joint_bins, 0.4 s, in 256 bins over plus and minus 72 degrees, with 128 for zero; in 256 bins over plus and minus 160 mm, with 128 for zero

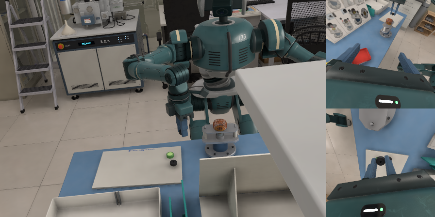R joints 97 39 -85 72 -87 101 -73, 557 -261 118, -1 1 -100, 96 29 0, 24. L joints 40 47 -4 110 -79 85 -29, 463 206 205, 32 -83 -46, -94 -34 -4, 110. Torso joints 319. Camera 1476 -317 719, -88 0 -48, 6 99 -10

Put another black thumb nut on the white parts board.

124 131 127 121 125 124 192 47 128 128 128 128 128 128 128 255 128
